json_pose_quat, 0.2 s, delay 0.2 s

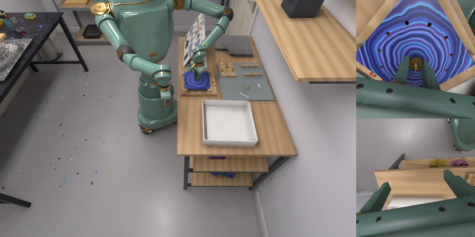R 612 -81 1014, 0 0 -100, -97 23 0, 110. L 365 239 870, -1 0 -100, -98 -21 1, 25. Base. Camera 1249 -270 1797, -54 22 -82, 39 92 -2
{"right": {"position": [0.612, -0.081, 1.014], "rotation": [0.000, -0.621, 0.784, 0.000], "gripper": 0.110}, "left": {"position": [0.365, 0.239, 0.870], "rotation": [0.002, 0.778, -0.628, -0.005], "gripper": 0.025}, "base": [0.000, 0.000, 0.000]}

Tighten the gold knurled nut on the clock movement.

{"right": {"position": [0.613, -0.081, 1.013]}, "left": {"position": [0.365, 0.239, 0.871], "rotation": [0.001, 0.910, -0.415, -0.005], "gripper": 0.040}}
